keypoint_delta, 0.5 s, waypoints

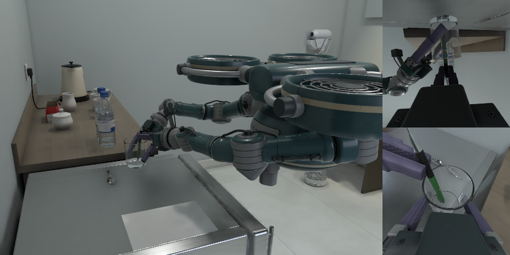R -191 440 1048, -46 63 -63, -81 0 59, 74. L -161 354 1021, -68 21 70, -72 0 -69, 8. Camera 473, 0 30 95, 100 -1 0

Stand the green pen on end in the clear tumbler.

R500500500495500504505500497 L500501500487499487513499512
